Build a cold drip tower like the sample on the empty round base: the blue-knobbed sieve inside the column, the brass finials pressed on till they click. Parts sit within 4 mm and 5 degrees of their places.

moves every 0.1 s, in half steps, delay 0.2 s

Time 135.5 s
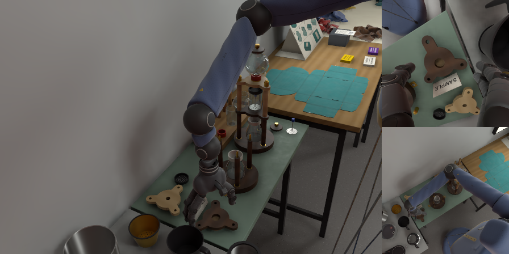C534 R500730462500600501413500451141t500417677i515581678m485581679e544598549

R503498497500502500500
hold
R501498497500500500500
R500500500t500504500i500495501m500497500
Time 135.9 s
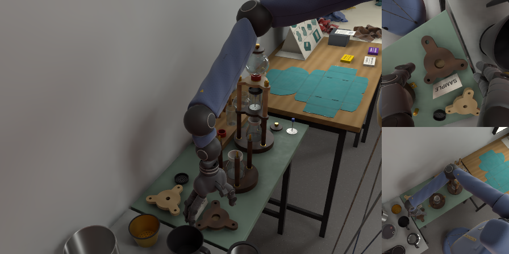C534 R500730462500600501413500452141t500417677i515581678m485581679e544598549

R502508499t500505500i500494501m500496500
R502518499i500495500
R502530499t500503500i500496500m500497500
R500536500i500496500m500497500
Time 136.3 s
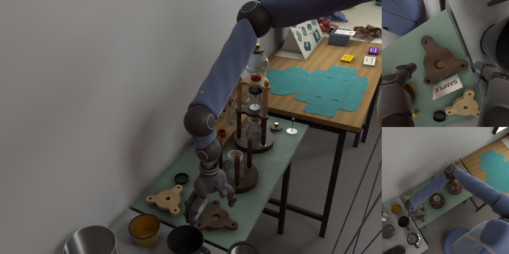C534 R500733462500600501413500451131t500422677i515575678m485577679e544600549

R502532499t500502500i500496500m500497500
R502524499t500502500i500496500m500497500
R502512499t500503500i500496500m500497500
Rt500503500i500496500m500497500
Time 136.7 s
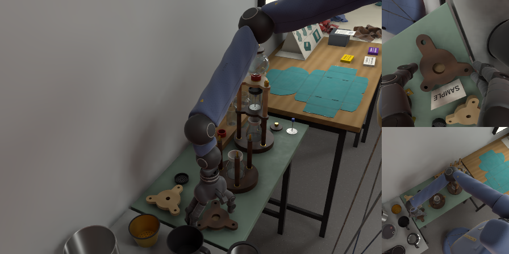C534 R500739462500600500413501451126t500425677i515571678m485574679e546604547

Rt500503500i500496500m500496500
Rt500503500i500496500
Rt500498500i500500499m500496500
Rt500506501i500495501
Rt500515501i500489501m500490501
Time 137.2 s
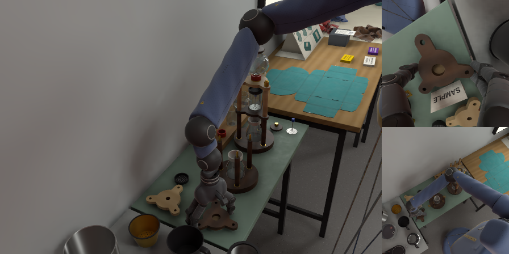C534 R500740462500600500413500451120t500426677i515568678m485570678e546605547

R501496497t500523501i500484501m500486501
R501484497m500485502e494486502
R502466499500498500500t500522500i500482500m500482501
R501442502500492500500
R504424505500484500500
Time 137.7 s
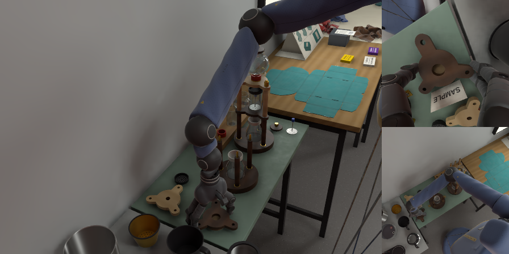C534 R500738462500600500413500451116t500430677i515566678m485570678e545602548

R507408512500476500500e488434530
R511402519499472498500e490424536
R515404531501468497500
R520410537501464497500
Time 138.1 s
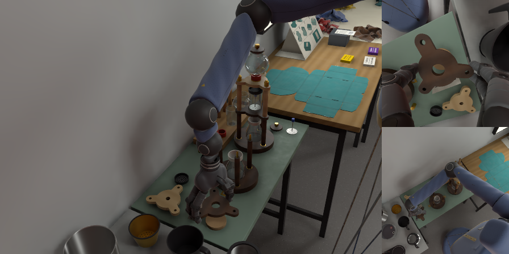C534 R501718465499600500422499437116t500429677i515566678m485569678e543588555

R523420545499464498500
R524428549500464500500
R526436554502464499500e516438556
R530442559501464497500e517436553
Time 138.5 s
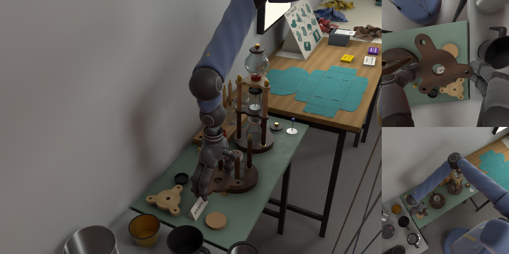C534 R505702473499600500439499421116t500429677i515566678m485569678e545574567

R531450563501464497500
R533456567501464497500
R536462574501464497500
R538470580502464499500
